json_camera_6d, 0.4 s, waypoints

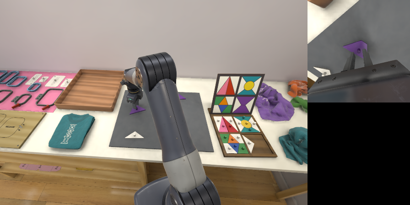R -109 17 860, 0 68 73, 32 -69 65, 25. Base. Camera 690, 0 -69 -73
{"arm": {"position": [-0.109, 0.017, 0.860], "rotation": [-0.946, -0.239, 0.219, 0.324, -0.689, 0.648], "gripper": 0.025}, "base": [0.000, 0.000, 0.000]}

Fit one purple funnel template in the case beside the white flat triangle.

{"arm": {"position": [-0.107, 0.034, 0.877], "rotation": [-0.946, -0.240, 0.217, 0.324, -0.690, 0.648], "gripper": 0.025}, "base": [0.000, 0.000, 0.000]}
